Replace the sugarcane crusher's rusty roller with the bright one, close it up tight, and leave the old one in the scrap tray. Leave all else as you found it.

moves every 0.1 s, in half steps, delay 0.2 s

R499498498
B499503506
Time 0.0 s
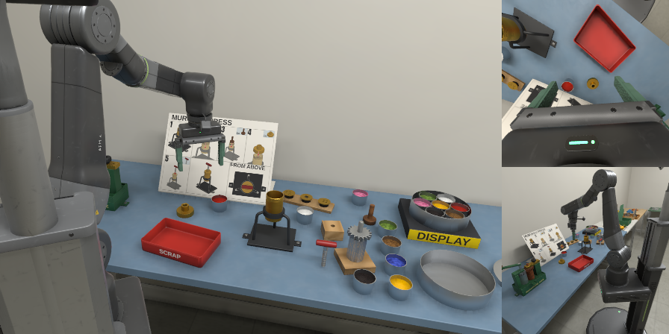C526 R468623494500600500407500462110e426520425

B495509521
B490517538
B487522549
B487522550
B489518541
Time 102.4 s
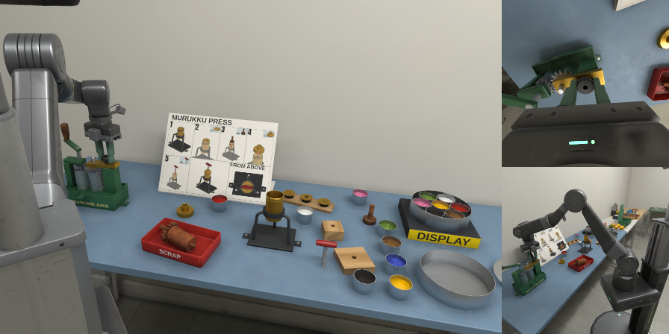C526 R384640535500600500582500442030e388541451

R500498497500612500500
R500498497500612500500
R500498497500610500500
R500498497500610500500
R500498497500612500500
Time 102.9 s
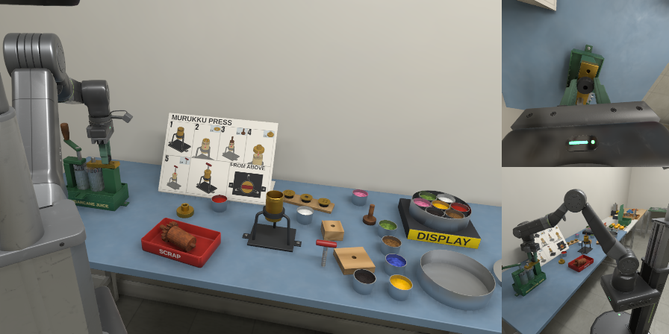C526 R384640535500600500501500400030e388541451

R500498497500612500500
R500498497500612500500
R500498497500612500500
R500498497500612500500
R500498497500610500500
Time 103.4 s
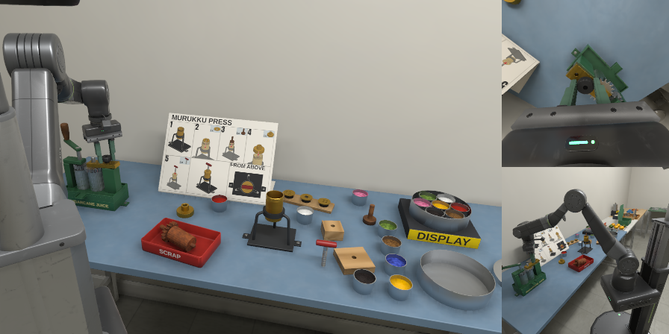C526 R384640535500600500409500458030e388541451

R500498497500610500500
R500498497500612500500
R500498497501612502500
R500498497501612502500
R500498497500612500500
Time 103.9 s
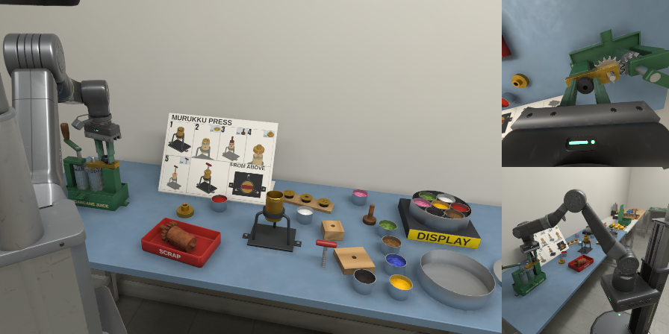C526 R384640535500600500418500557030e388541451

R500498497500612500500
R500498497500610500500
R500498497500610500500
R500498497500612500500
R500498497500612500500
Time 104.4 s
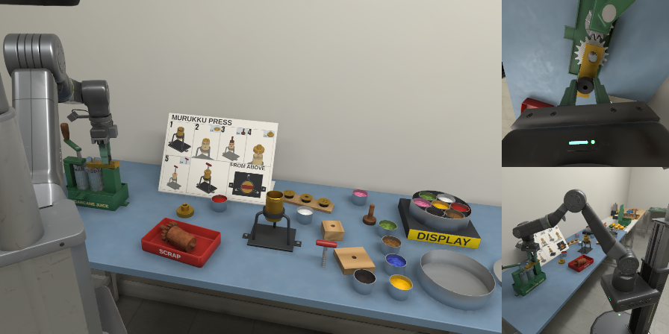C526 R384640535500600500498500600030e388541452

R500498497500612500500
R500498497500604500500
R500498497502564499500
R500498497502524499500
hold
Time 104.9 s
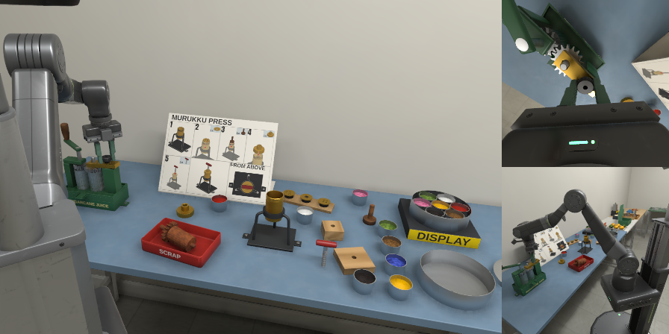C526 R384640535500600500588500548030e388541451

hold
R500498497500498500510
R500498497500490500508
R500498497502452499500
R500498497502410499500
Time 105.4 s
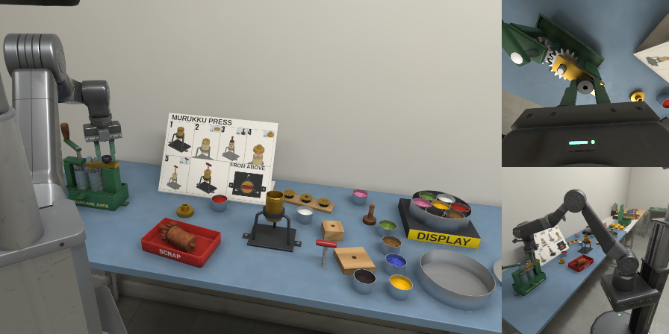C526 R384640535500600500588500547030e388541452

R499498498500392500500
R499498498500390500500
R500500497500390500500
R500498497500388500500
R499498498500388500500
